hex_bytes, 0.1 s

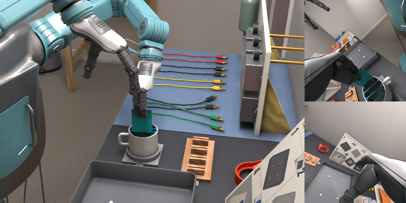R -85 424 823, 0 100 0, 87 0 -49, 96, tips 15 -12 123, 21 106 124, 4 106 125. L -27 628 1031, -1 100 -7, 15 7 99, 0, tips 16 -41 124, 21 -54 125, 4 -53 126. Base. Camera 788, 0 50 87, 100 0 0

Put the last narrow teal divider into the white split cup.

800800800800800800000800800800800800800800800800802801822800800800FFF800800800800800800800800800800800800
